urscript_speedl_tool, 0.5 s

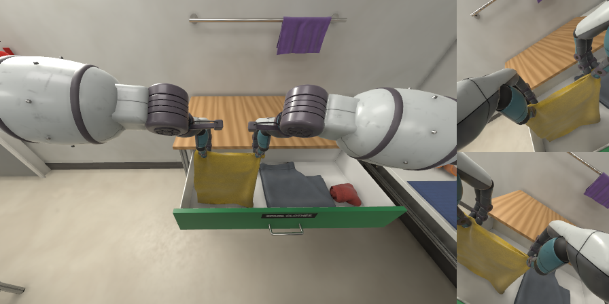R 106 377 421, -7 100 4, -7 -4 100, 0, tips 26 51 152, 30 72 155, 6 67 153. L -79 375 419, 7 100 3, -4 3 -100, 1, tips 17 -50 151, 30 -70 154, 6 -72 155. Base. Head 0 42. Camera 673, 0 67 74, 100 0 0

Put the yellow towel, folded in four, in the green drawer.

speedl(in_tool([-0.005, 0.057, 0.026, -0.04, 0.00, 0.00]), a=5) # right
rq_move(255) # right
set_thumb([0.000, 0.000, 0.000]) # right
set_index([0.000, 0.000, 0.000]) # right
set_middle([0.000, 0.000, 0.000]) # right
speedl(in_tool([-0.004, -0.056, 0.027, 0.05, 0.00, 0.00]), a=5) # left
rq_move(255) # left
set_thumb([0.000, 0.000, 0.000]) # left
set_index([0.000, 0.000, 0.000]) # left
set_middle([0.000, 0.000, 0.000]) # left
set_base([0.000, 0.000, 0.000])
set_head([0.00, 0.00])
